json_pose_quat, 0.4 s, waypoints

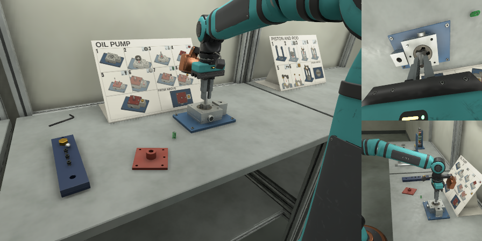R 552 -335 99, 0 0 -100, 31 95 0, 11. Camera 120 297 375, 59 -67 -45, -74 -67 3
{"arm": {"position": [0.552, -0.335, 0.099], "rotation": [0.001, -0.156, -0.988, 0.001], "gripper": 0.011}}

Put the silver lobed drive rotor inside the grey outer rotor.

{"arm": {"position": [0.552, -0.336, 0.088], "rotation": [0.001, -0.153, -0.988, 0.001], "gripper": 0.000}}
